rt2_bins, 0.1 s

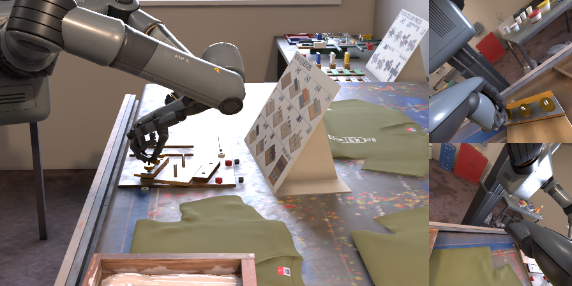R 321 -350 191, -2 4 -100, -51 86 5, 28, tips 58 103 74, 33 143 96, 6 153 101, -22 145 97. L 372 -10 73, -7 0 -100, 96 -27 -7, 6, tips 17 -35 123, 24 -58 125, 6 -58 124, -14 -43 56. Base. Camera -84 -1615 657, 35 88 -32, 93 -37 0

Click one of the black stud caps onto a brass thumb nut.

0 128 128 128 128 128 128 179 128 128 128 128 128 128 128 128 128 128 128 128 128 128 128 128 128 128 255 128 128 128 128 129 128 128 129 127 128 128 128 128 128 128
